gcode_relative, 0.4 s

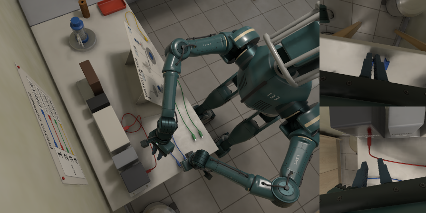R 608 -14 135, 33 28 -90, 16 -96 -23, 24. L 488 93 27, 5 -6 -100, 99 -11 5, 7. Base. Camera 731 68 1134, -24 -25 -94, -84 54 7

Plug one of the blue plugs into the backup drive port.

T1 G91 G1 X-23.9 Y-3.3 Z16.6 A6.9 B1.7 C7.5 S23.7
T2 G91 G1 X20.0 Y-19.5 Z22.8 A-13.1 B-16.8 C-19.3 S0.0
